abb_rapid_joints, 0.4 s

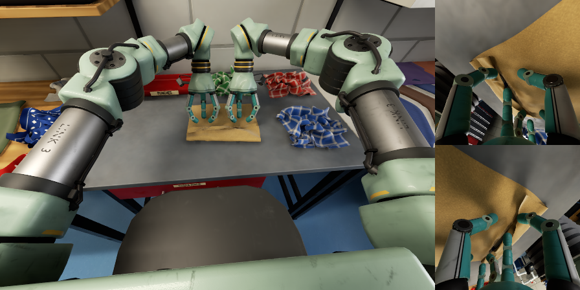R joints 100 17 -105 61 -104 125 2, 533 -126 813, -39 2 -92, -92 4 39, 40, tips 0 -28 147, 24 14 147, -24 14 147. L joints 97 -3 -103 40 -109 132 -8, 542 8 812, -39 3 -92, 92 -4 -39, 41, tips 0 28 147, 24 -14 146, -24 -14 146. Torso joints 178. Base. Head -5 51. Camera 103 -7 1208, 62 -5 -79, -8 -100 0
T_ROB_R: MoveAbsJ [99.5,16.8,-104.5,61.0,-103.9,124.8,1.5], vmax, fine, tool0;
T_ROB_R: g_MoveTo 39.8;
T_ROB_R: Set_thumb [0.0,-27.9,147.0];
T_ROB_R: Set_index [24.2,13.8,146.7];
T_ROB_R: Set_middle [-24.1,14.0,146.8];
T_ROB_L: MoveAbsJ [97.1,-3.4,-103.4,39.6,-109.0,131.9,-7.6], vmax, fine, tool0;
T_ROB_L: g_MoveTo 40.5;
T_ROB_L: Set_thumb [0.0,28.4,146.5];
T_ROB_L: Set_index [24.5,-14.0,146.3];
T_ROB_L: Set_middle [-24.5,-14.1,146.2];
Set_torso [178.4];
Set_base [0.0,0.0,0.0];
Set_head [-4.7,51.4];

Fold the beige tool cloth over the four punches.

T_ROB_R: MoveAbsJ [102.0,23.1,-98.8,77.0,-107.6,116.7,16.5], vmax, fine, tool0;
T_ROB_R: g_MoveTo 51.2;
T_ROB_R: Set_thumb [0.0,-33.5,147.0];
T_ROB_R: Set_index [29.5,16.6,146.7];
T_ROB_R: Set_middle [-29.6,16.9,146.8];
T_ROB_L: MoveAbsJ [99.3,5.4,-94.9,62.4,-112.1,120.9,13.5], vmax, fine, tool0;
T_ROB_L: g_MoveTo 51.5;
T_ROB_L: Set_thumb [0.0,33.6,146.5];
T_ROB_L: Set_index [29.1,-16.6,146.2];
T_ROB_L: Set_middle [-29.0,-16.6,146.2];
Set_base [-0.1,0.1,0.0];
